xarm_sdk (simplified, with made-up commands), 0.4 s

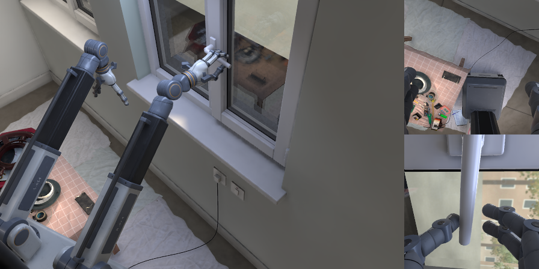R 823 -282 1316, 93 -35 -9, 10 1 99, 25, tips 0 -21 146, 12 21 146, -12 21 146. L 684 170 1090, 0 0 -100, 0 -100 0, 126, tips 0 75 145, 12 -74 147, -12 -74 147. Camera -146 -727 2147, 57 33 -75, 45 -89 -5
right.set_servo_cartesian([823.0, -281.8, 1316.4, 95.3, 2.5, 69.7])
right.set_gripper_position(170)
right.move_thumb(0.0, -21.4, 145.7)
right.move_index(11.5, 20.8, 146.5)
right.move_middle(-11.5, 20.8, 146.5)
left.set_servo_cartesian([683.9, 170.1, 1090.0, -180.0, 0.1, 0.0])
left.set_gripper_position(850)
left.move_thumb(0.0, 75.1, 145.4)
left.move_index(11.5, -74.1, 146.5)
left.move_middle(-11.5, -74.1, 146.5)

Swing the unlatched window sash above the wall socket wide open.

right.set_servo_cartesian([821.2, -281.8, 1330.9, 94.9, 8.0, 69.7])
right.set_gripper_position(72)
right.move_thumb(0.0, -3.4, 138.9)
right.move_index(11.5, 21.6, 146.6)
right.move_middle(-11.5, 21.5, 146.6)
left.set_servo_cartesian([683.5, 170.4, 1090.0, -180.0, 0.1, 0.0])
